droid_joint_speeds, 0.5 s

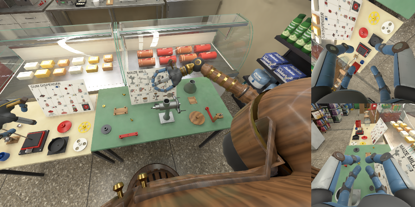R joints 81 62 -94 110 119 -59 72, 607 -199 339, 14 90 -41, 62 -41 -67, 29, tips 0 -25 175, 22 0 174, 0 24 174, -23 0 174. L joints 89 71 -79 130 -121 99 -85, 568 516 385, 37 19 -91, -39 -86 -33, 93, tips 0 61 179, 51 0 179, 0 -51 179, -51 0 179. Torso joints 467. Base. Camera 102 -23 901, 53 -19 -82, -34 -94 0

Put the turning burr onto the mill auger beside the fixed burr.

[-0.55, 0.36, -0.17, 0.20, -0.64, 0.41, 0.91, 0.78, 0.000, -0.002, 0.001, 0.003, 0.000, 0.000, 0.000, 0.001, 0.003, -0.003, 0.002, 0.002, 0.01, -0.01, 0.00, 0.01, -0.03, 0.02, 0.07, 0.68, 0.000, -0.023, -0.002, -0.016, 0.000, -0.002, 0.000, 0.016, -0.002, 0.016, 0.000, -0.002, -0.001, 0.000, 0.000, 0.000]
